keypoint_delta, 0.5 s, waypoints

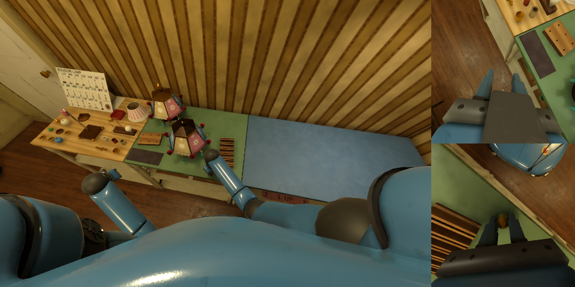R -19 862 333, 0 100 0, -78 0 -63, 26. L -504 684 236, -40 84 38, 73 4 69, 41. Base. Camera 884, 0 84 54, 100 0 0

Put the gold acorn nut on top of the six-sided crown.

R500475505492500493508500507 L500501499501500501501499501 B500500500
